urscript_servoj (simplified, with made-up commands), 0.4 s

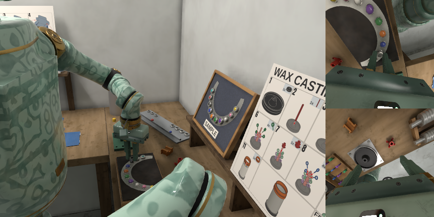R joints 61 59 -58 103 112 -116 81, 456 -342 962, 0 0 -100, -7 -100 0, 110. L joints 48 46 -70 128 95 -118 2, 324 178 884, -1 -1 -100, -93 36 1, 17. Torso joints 366. Base. Camera 417 -594 1394, 2 92 -39, 100 -1 1
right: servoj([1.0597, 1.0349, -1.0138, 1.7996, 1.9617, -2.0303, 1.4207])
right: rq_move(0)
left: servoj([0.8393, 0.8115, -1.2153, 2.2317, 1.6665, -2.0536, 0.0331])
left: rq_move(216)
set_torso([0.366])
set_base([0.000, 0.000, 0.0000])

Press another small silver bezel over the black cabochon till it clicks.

left: servoj([0.8297, 0.8118, -1.2147, 2.2310, 1.6534, -2.0455, 0.0269])
left: rq_move(255)
set_base([0.000, 0.000, -0.0004])
